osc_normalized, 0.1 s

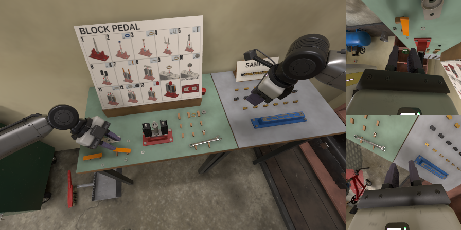R 482 -318 203, 13 12 -98, 67 -74 0, 26. L 439 174 82, -29 -59 -75, 90 -44 0, 25. Base. Head -8 60. Camera 226 -9 602, 49 -7 -87, -14 -99 0

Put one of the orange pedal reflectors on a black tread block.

[0.000, 0.000, 0.000, 0.000, 0.000, 0.000, 0.45, -0.003, 0.016, -0.049, -0.020, 0.009, 0.074, 0.47, 0.000, 0.000, 0.000, 0.000, 0.000]
